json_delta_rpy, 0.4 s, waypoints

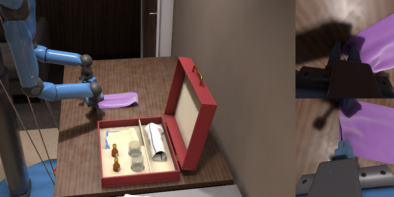R 361 46 27, -4 62 -79, 92 32 21, 2. L 339 165 13, 3 -2 -100, 78 -62 4, 21. Base. Camera 366 -1736 1172, 14 84 -53, 99 -16 1

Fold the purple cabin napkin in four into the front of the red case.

{"right": {"position": {"x": -0.8, "y": 0.8, "z": -0.1}, "grip": 0.00}, "left": {"position": {"x": 1.7, "y": -2.3, "z": -4.0}, "rotation": {"roll": 0.1, "pitch": 0.1, "yaw": 0.0}, "grip": 0.10}, "base": {"forward": 0.2, "left": 0.0, "turn_left": 0.0}}
